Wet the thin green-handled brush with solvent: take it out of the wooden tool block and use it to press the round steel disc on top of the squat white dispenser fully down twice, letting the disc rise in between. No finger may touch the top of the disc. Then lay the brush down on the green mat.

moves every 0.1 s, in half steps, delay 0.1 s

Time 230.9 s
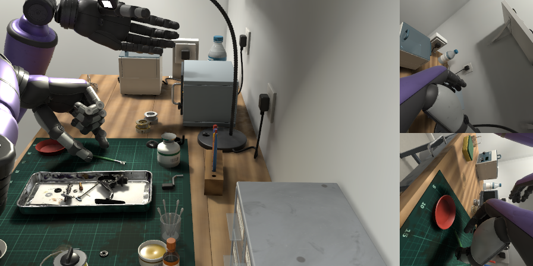C525 R432634505565572476535500594030t526543718i526622719m511576630r483571615l463569604e416581379 L472560564593501462465463414168t526518716i537318718m507317719r478316713l451319680e333653570

R496472496502502500500
R498458492504504502500
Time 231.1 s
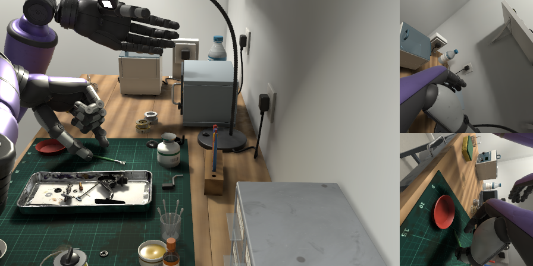C525 R432632505565572476535500594030t526543718i526622719m511576630r483571615l463568604e416580379 L472560564592501462465463414168t526518716i537318718m507317719r478316713l451319680e333653570

R501446486504506504500
R503432478506508506500e517466477
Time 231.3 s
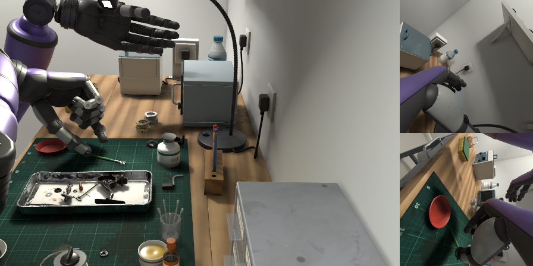C525 R432627504564573476536498593030t526543718i526622719m511576630r483571615l463568604e417578378 L472560564592501462465463414168t526518716i537318718m507317719r478316713l451319680e333653570

R501424468508510506500e527428471
R502414462510514508500e534392464
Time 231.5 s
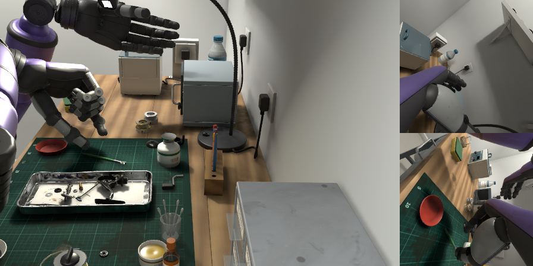C525 R433620501561576477539497592030t526543718i526622719m511576630r483571615l463568604e420571375 L472560564592501462465463414168t526518716i537318718m507317719r478316713l451319680e333653570

R502412460510516510500e530376461
R504416464508514510500e522376461
